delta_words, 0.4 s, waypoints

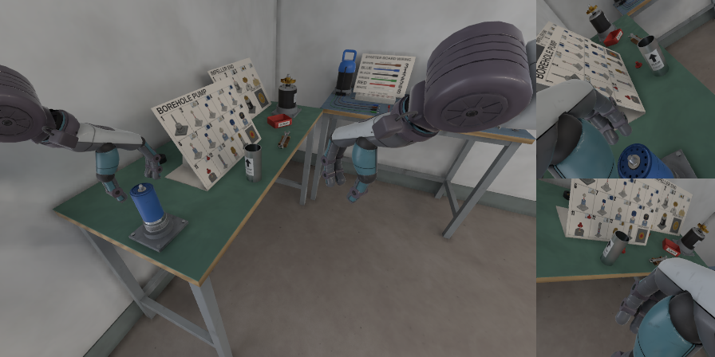R 153 282 352, -1 100 -1, -35 0 93, 34, tips 21 31 153, 34 85 155, 9 85 154. L -307 323 415, 1 100 2, -37 2 -93, 69, tips 21 -13 153, 34 -103 155, 9 -103 154. Base. Camera 493, 0 60 80, 100 0 0

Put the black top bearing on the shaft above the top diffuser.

R right 0t500500500i500500500 L left 34 up 58 away 39 ccw 2 open 2t500501500i500499500m500499500 B500500500
